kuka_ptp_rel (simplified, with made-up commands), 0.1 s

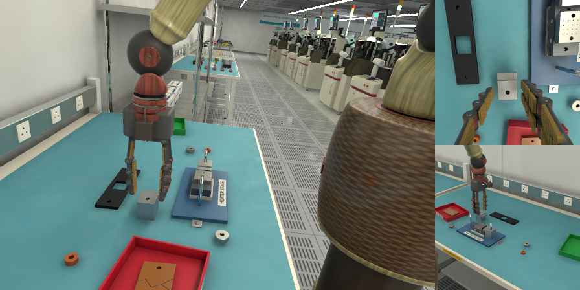R joints -32 34 38 77 0 31 -79, 544 323 923, 0 0 -100, -93 -37 0, 53. Torso joints 388. Camera 228 767 1257, 33 -86 -38, -91 -39 11

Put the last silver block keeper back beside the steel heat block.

PTP_REL {A1 -0.01, A2 0.60, A3 0.07, A4 -0.37, A5 -0.04, A6 -0.21, A7 0.28}
